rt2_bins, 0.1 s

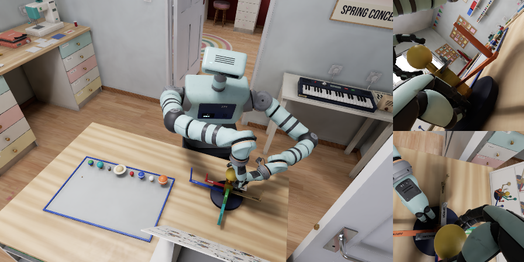R 561 10 156, -52 -23 -82, 75 34 -57, 57, tips 13 4 105, 20 74 105, 5 74 105. L 536 59 27, 22 -51 -83, -32 77 -55, 0, tips 13 -40 100, 22 -42 105, 4 -41 103. Base. Camera 1120 -212 888, -74 9 -67, 6 100 7

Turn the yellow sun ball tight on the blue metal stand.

0 128 128 128 128 128 164 73 128 128 128 128 128 128 128 128 128 128 128 128 128 128 128 255 129 129 128 128 128 128 128 128 128 128 128 128
